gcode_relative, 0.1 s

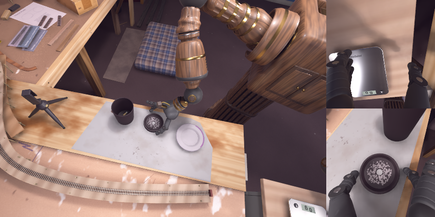R 490 -503 20, 44 -47 -77, -74 -67 -1, 106, tips 0 -63 145, 23 101 131, 0 61 146, -23 101 131. L 698 237 26, 0 0 -100, 0 -100 0, 126, tips 0 76 145, 23 -74 147, 0 -74 147, -23 -74 147. Camera 769 -403 696, -47 -12 -88, -44 89 11

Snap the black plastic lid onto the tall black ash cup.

T1 G91 G1 X0.6 Y0.4 Z-0.2 A0.0 B0.0 C0.0 S78.6
T1 M100 (thumb) 0.0 2.0 0.0
T1 M100 (middle) 0.0 -2.2 0.0
T2 G91 G1 X0.1 Y0.5 Z0.0
